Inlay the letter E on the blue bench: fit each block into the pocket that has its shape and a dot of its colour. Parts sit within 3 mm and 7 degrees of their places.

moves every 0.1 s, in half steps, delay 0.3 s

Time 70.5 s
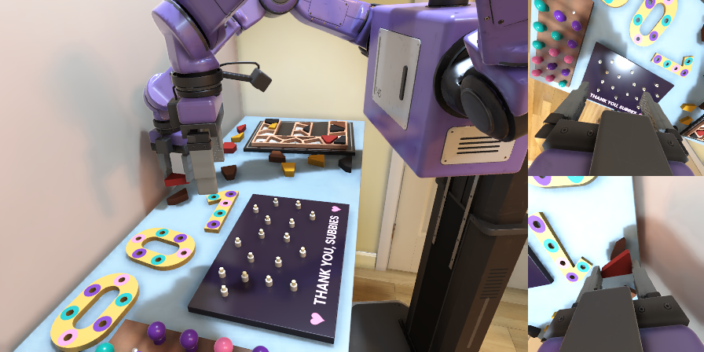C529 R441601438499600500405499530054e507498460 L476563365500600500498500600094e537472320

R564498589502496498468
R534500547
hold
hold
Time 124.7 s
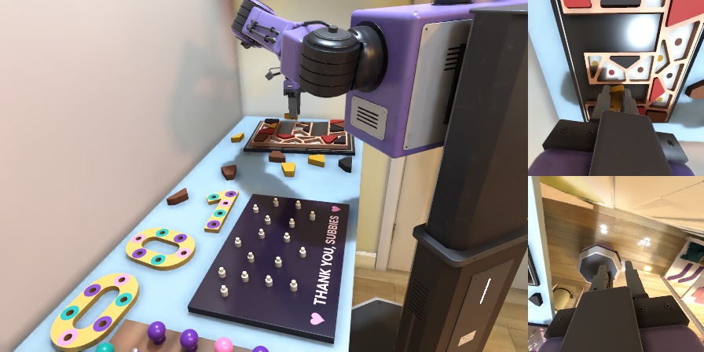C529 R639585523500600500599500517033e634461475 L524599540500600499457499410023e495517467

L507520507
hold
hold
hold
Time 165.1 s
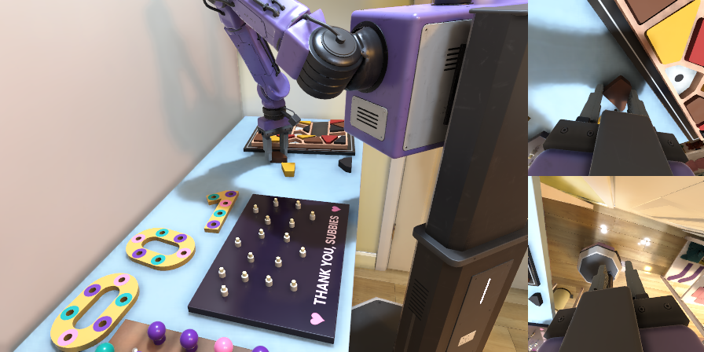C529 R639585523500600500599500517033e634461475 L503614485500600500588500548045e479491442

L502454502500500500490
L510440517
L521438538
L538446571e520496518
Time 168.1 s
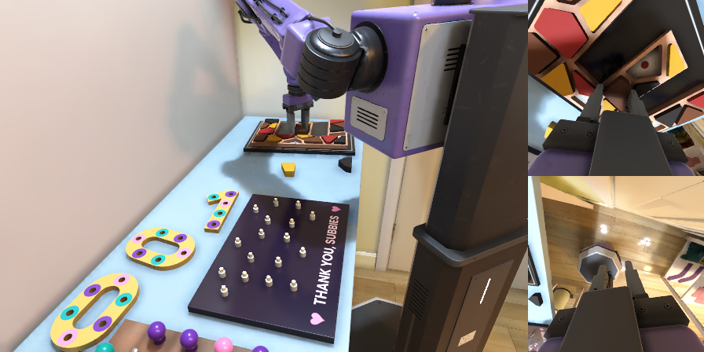C529 R639585523500600500599500517033e634461474 L524608523500600500588500547045e496502462

hold
hold
L500496500
L500488500
L499476490500496500500
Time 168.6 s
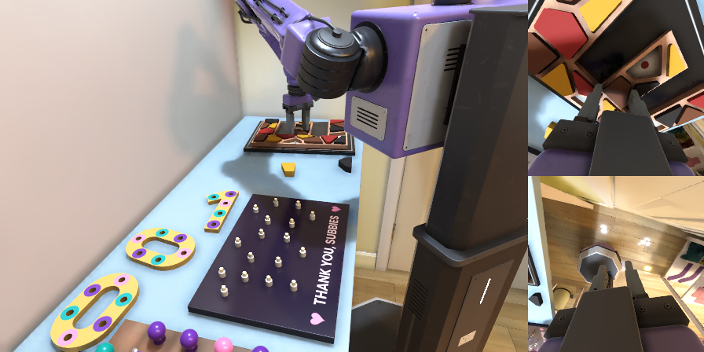C529 R639585523500600500599500517033e634461474 L524608523500600500588500547050e496502462

L495468468500486500500
L488464435500470500500e482442459
L479470397500454500500
L472480368500442500520
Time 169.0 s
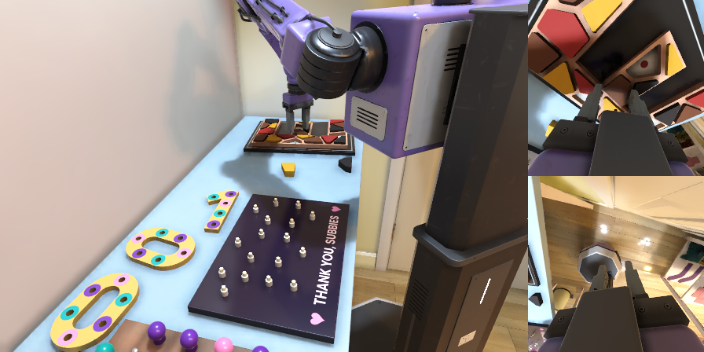C529 R639585523500600500599500517033e634461474 L524606522500600500588500548050e496499461

L468490346498434500500
L467498336498430500500e503414425
L467502332498428500500
L467506334498428500500
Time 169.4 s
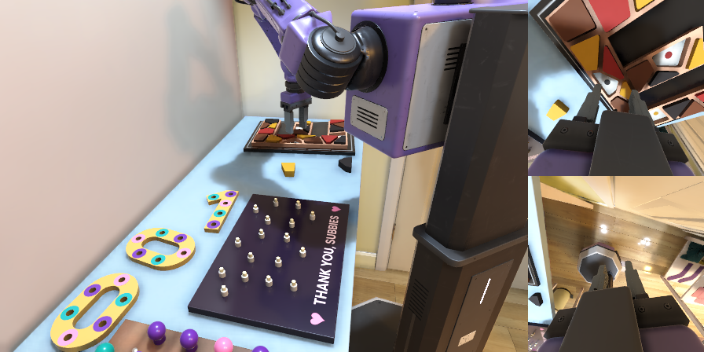C529 R639585523500600500599500517033e634461475 L521602508500600501575499566067e494491455

L468510342498428498500
L471518358498432498500
L476526386498442500500
L483532419500458500500
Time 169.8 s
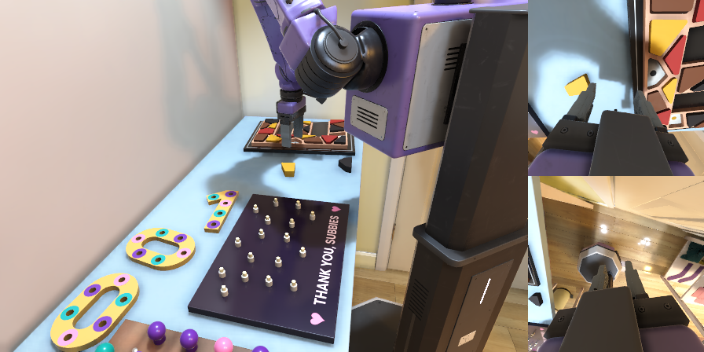C529 R639585523500600500599500517033e634461475 L516603484500600501546500589070e496478444

L490536453500474500500
L496536476
L499530490
L500522496
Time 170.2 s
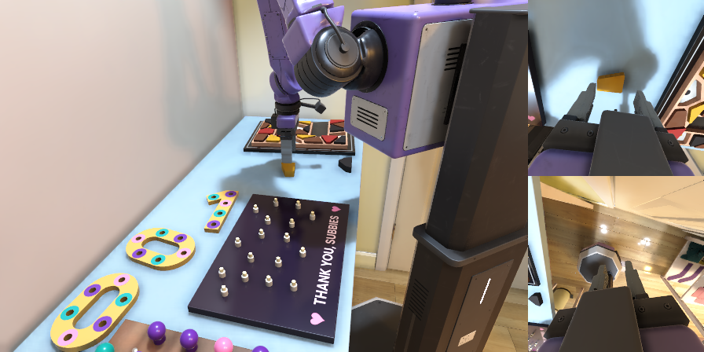C529 R639585523500600500599500517033e634461475 L512606467500600500519500598070e503472441

hold
hold
hold
hold
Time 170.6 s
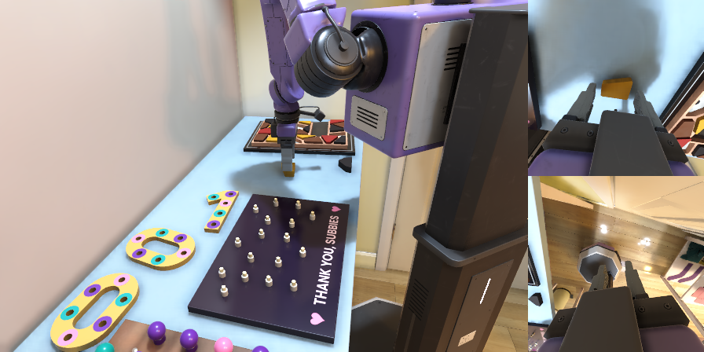C529 R639585523500600500599500517033e634461475 L512611465500600500515500599070e507474446

L500514500
L500528500
L500528500
L498520500500500500460
L498508500500498500460
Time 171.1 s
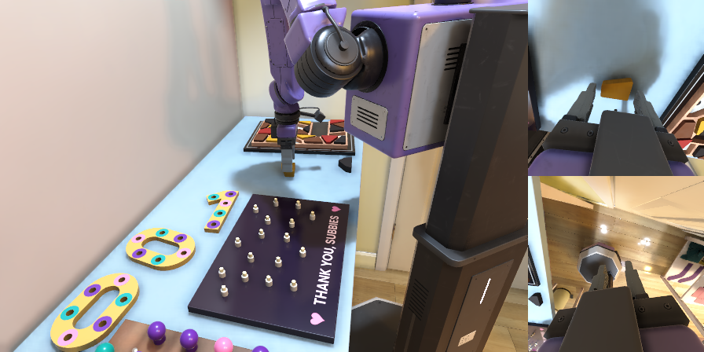C529 R639585523500600500599500517033e634461475 L512611465500600500515500599070e507474447

L498502498500500500460
L500502498500500500490
L500498500500500500490
L500478500500500500490
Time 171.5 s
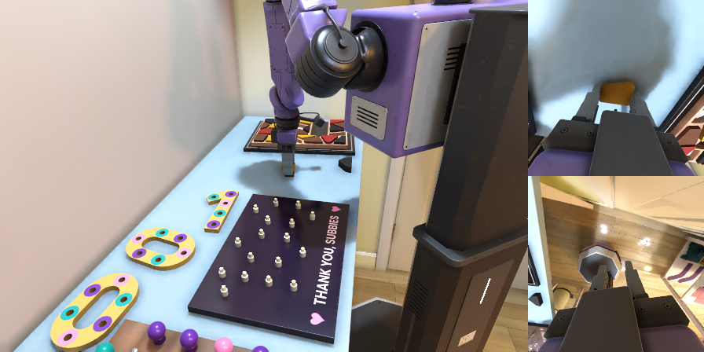C529 R639585523500600500599500517033e634461475 L512615465500600500515500599053e509477450

L502456502500502500500e471470450
L516442517500516500500e462466439
L533442535500536500500e459476447
L556452565500560500500e464498475
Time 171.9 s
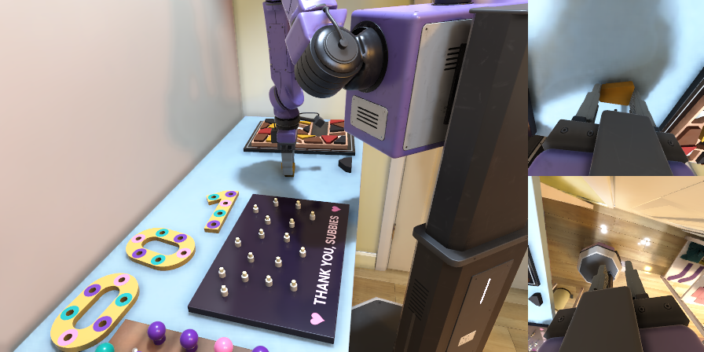C529 R639585523500600500599500517033e634461475 L512614465500600500515500599053e508475448

L576462592500580502500e466518503
L592472610500592500500e473536531
L603480619500600500500e480552550
L605484621500602500500e489562561
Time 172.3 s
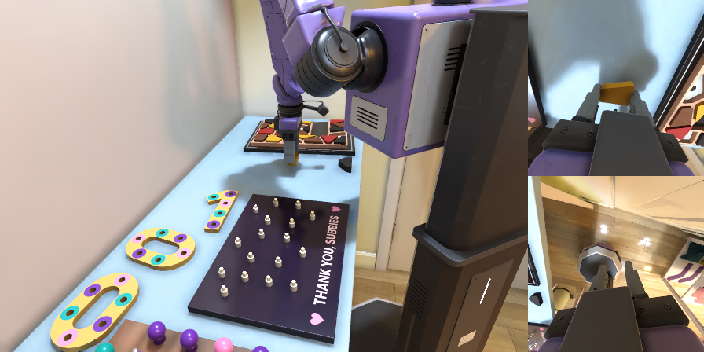C529 R639585523500600500599500517033e634461475 L515606468500600500529500596053e504472442

L607486621500602500500e498570568
L607488623502602498500
L607490623502602498500
L603496617502602498500
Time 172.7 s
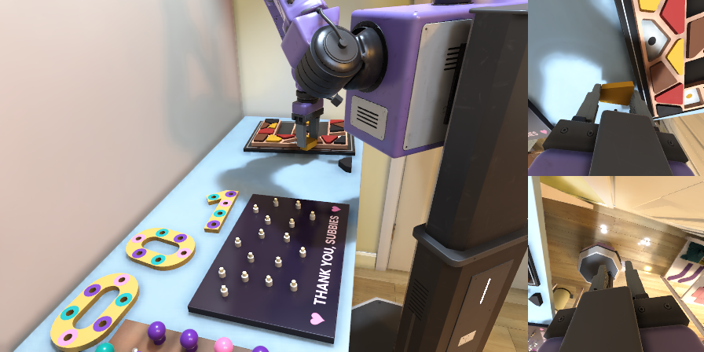C529 R639585523500600500599500517033e634461475 L529603485499600499571501570053e500479448

L596504608502600500500e532586567
L580514587502586500500
L560524567500568500500
L538528541500542500500
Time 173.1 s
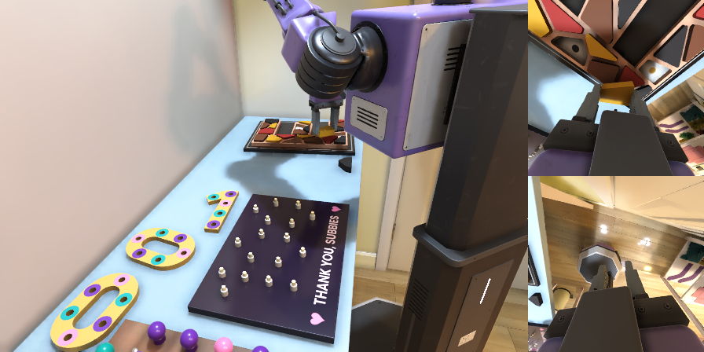C529 R639585523500600500599500517033e634461474 L547601506500600500598500518053e504493461

L520526520
hold
hold
L500504500
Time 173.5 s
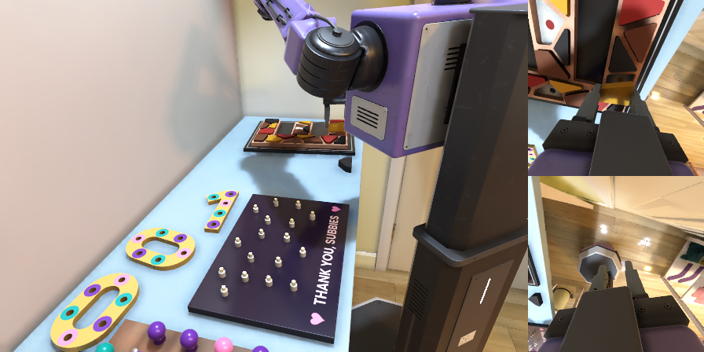C529 R639585523500600500599500517033e634461475 L556604516499600499599500483053e508503467

hold
hold
hold
hold
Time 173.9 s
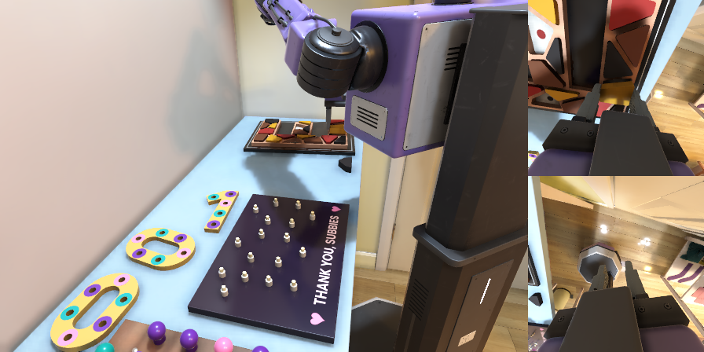C529 R639585523500600500599500517033e634461475 L557606517499600500598501481053e508503468

L500504498
L498508498500502498500
L498514498
L498516500
L500516500
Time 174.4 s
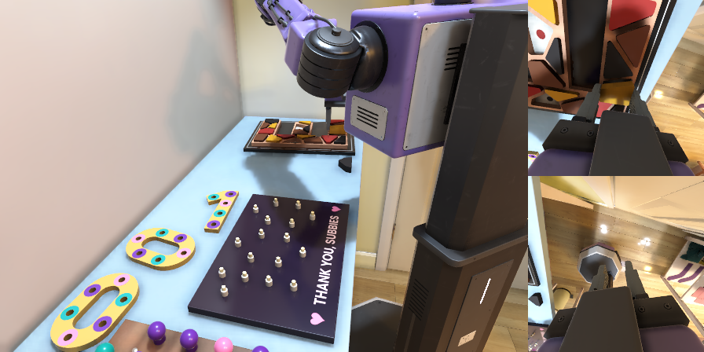C529 R639585523500600500599500517033e634461475 L557606517499600500598500481053e508504468

L500516500
L500516500
L500512500
L500508500
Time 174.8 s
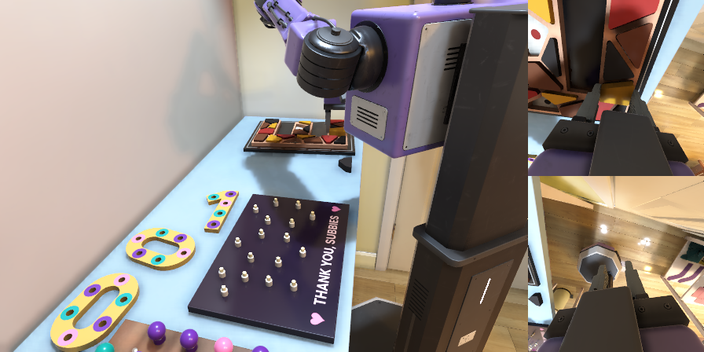C529 R639585523500600500599500517033e634461475 L557608517500600500598500480053e508505468

hold
hold
hold
L500500500500500500510
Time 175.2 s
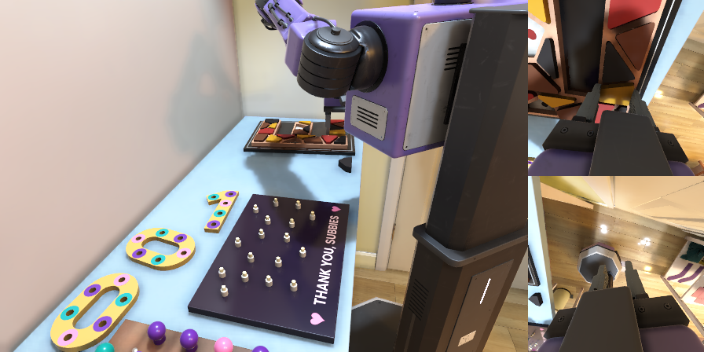C529 R639585523500600500599500517033e634461475 L557610517500600500598500480053e508506469

L500500500500500500505
L500496500
L500482500
L499466494
L498456472e484464481
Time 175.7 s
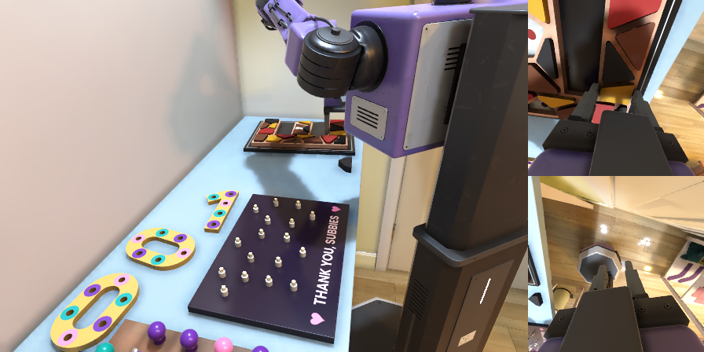C529 R639585523500600500599500517033e634461475 L557610517500600500598500480058e508506469

L497458442e475452472
L495468402500502500500e471440462
L492478370500504500497e472432454
L490490346e477428450
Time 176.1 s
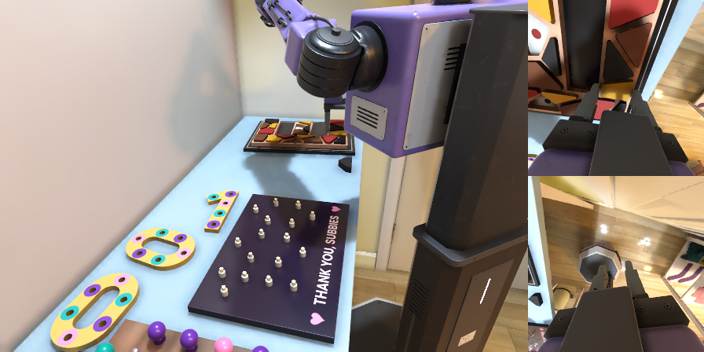C529 R639585523500600500599500517033e634461475 L557606515500600500598500480058e507502467

L489498336e486432451
L490508338498502500500e496442458
L491514350498504500500e507452469
L493524376e517468482
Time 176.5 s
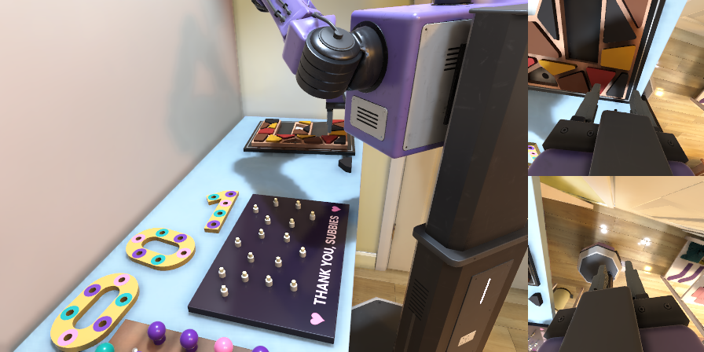C529 R639585523500600500599500517033e634461474 L556603497500600501598500479055e503491460

L494530406e524482496
L497536442e525498508
L499536470e524510516
L499532488e518514517
